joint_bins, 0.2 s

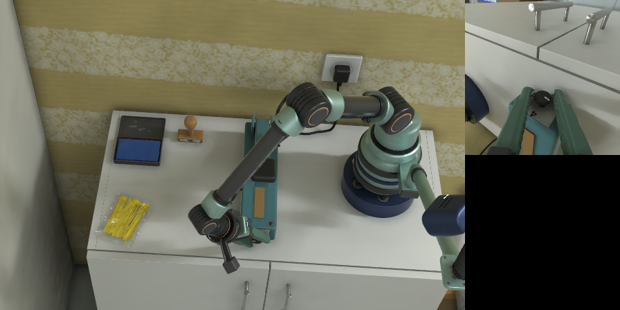R joints -33 53 87 76 118, 282 186 829, -49 -32 -81, 86 0 -52, 31. Camera 355 1070 2274, 0 -61 -79, -100 -5 4

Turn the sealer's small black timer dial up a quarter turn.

127 164 81 176 115 98
